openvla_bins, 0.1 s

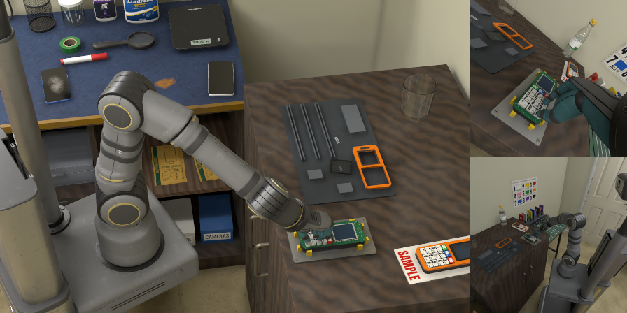R 162 168 1622, -1 58 81, 99 -9 7, 6, tips 12 27 105, 13 53 106, 6 37 59. Base. Camera 1305, -1 -71 -70

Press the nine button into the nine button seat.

128 128 128 128 128 128 22 128 128 128 128 127 128 128 128 128 128 128 128
